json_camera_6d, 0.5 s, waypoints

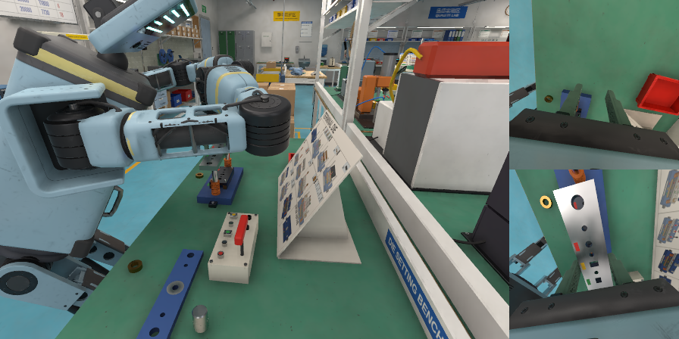R -117 -58 816, 0 91 42, 100 3 -8, 50. L -47 -181 1071, 0 91 41, 99 4 -10, 44. Base. Camera 449, 0 -91 -42
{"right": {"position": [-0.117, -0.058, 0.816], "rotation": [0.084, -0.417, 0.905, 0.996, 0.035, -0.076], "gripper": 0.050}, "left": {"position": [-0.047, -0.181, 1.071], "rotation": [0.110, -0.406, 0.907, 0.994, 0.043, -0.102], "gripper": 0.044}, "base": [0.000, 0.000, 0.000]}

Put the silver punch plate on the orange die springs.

{"right": {"position": [-0.144, -0.078, 0.886], "rotation": [0.119, -0.417, 0.901, 0.993, 0.048, -0.109], "gripper": 0.038}, "left": {"position": [-0.047, -0.181, 1.071], "rotation": [0.110, -0.406, 0.907, 0.994, 0.043, -0.101], "gripper": 0.044}, "base": [0.000, 0.000, 0.000]}
